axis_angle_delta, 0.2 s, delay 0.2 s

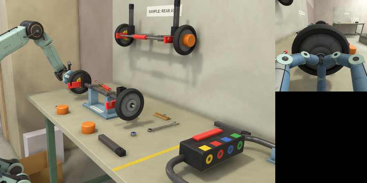R 470 -81 99, 0 -100 -1, -86 0 -50, 10, tips 0 -14 133, 11 6 132, -10 7 133. Base. Camera -106 -1440 422, 58 78 -25, 81 -59 2

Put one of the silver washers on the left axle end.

position: 0.0 -0.6 0.0; gripper: 0.0; thumb: 0.0 0.4 -0.2; index: -0.6 -0.2 -0.3; middle: 0.6 -0.2 -0.3
base: 0.0 0.0 0.0
